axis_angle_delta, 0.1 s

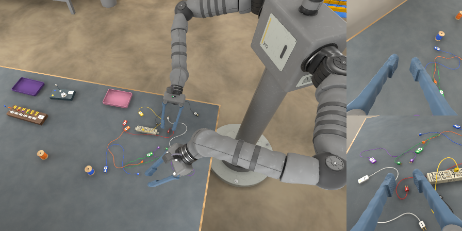R 590 54 44, 48 76 -44, 85 -53 1, 36. L 731 318 186, 77 0 -64, 0 -100 0, 25. Camera 730 610 1016, -16 -52 -84, -95 31 -2

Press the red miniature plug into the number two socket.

right position: 0.0 0.0 -0.2; rotation: 0.64 0.53 0.56 0.5
left position: 0.0 0.0 0.0
